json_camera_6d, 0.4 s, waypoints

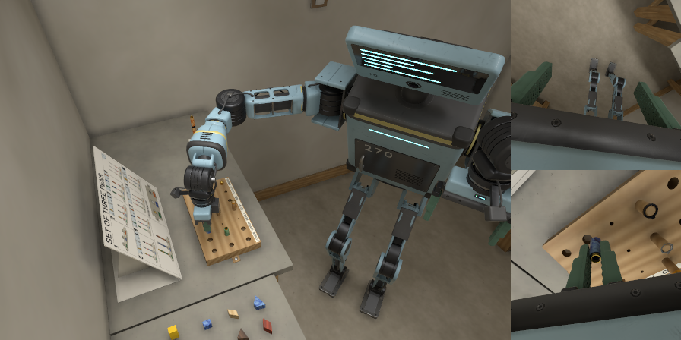R -152 176 1136, 2 73 68, -1 -68 73, 14. L 408 111 711, 2 73 69, -85 -35 39, 110. Base. Camera 988, -2 -73 -68
{"right": {"position": [-0.152, 0.176, 1.136], "rotation": [-1.000, 0.019, 0.010, -0.006, -0.683, 0.731], "gripper": 0.014}, "left": {"position": [0.408, 0.111, 0.711], "rotation": [-0.526, 0.591, -0.612, -0.850, -0.348, 0.394], "gripper": 0.110}, "base": [0.000, 0.000, 0.000]}

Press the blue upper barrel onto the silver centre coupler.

{"right": {"position": [-0.178, 0.049, 1.203], "rotation": [-1.000, 0.021, 0.012, -0.006, -0.683, 0.730], "gripper": 0.000}, "left": {"position": [0.408, 0.110, 0.712], "rotation": [-0.526, 0.590, -0.612, -0.850, -0.348, 0.394], "gripper": 0.110}, "base": [0.000, 0.000, 0.000]}
